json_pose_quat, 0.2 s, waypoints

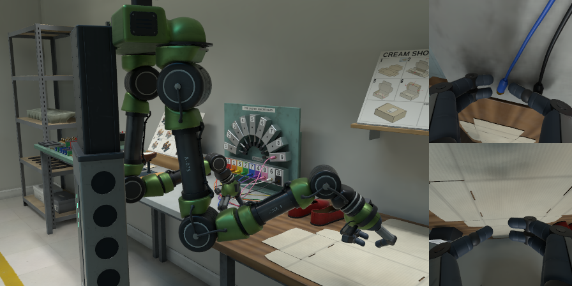R 516 -440 124, 55 20 -81, -35 94 0, 23, tips 0 -20 130, 12 20 130, -12 20 130. L 412 164 6, -4 -32 -94, 94 31 -15, 23, tips 0 21 130, 12 -19 131, -12 -19 131. Base. Camera -255 -1171 564, 40 90 -17, 92 -40 -1
{"right": {"position": [0.516, -0.440, 0.124], "rotation": [0.302, -0.168, 0.937, 0.055], "gripper": 0.023, "thumb": [0.000, -0.020, 0.130], "index": [0.012, 0.020, 0.130], "middle": [-0.012, 0.020, 0.130]}, "left": {"position": [0.412, 0.164, 0.006], "rotation": [0.076, 0.568, 0.806, -0.147], "gripper": 0.023, "thumb": [0.000, 0.021, 0.130], "index": [0.012, -0.019, 0.131], "middle": [-0.012, -0.019, 0.131]}, "base": [0.000, 0.000, 0.000]}

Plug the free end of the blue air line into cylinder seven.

{"right": {"index": [0.012, 0.020, 0.131], "middle": [-0.012, 0.019, 0.130]}, "left": {"position": [0.412, 0.165, 0.000], "rotation": [0.076, 0.568, 0.806, -0.148], "gripper": 0.022, "thumb": [0.000, 0.020, 0.130], "middle": [-0.012, -0.019, 0.130]}}
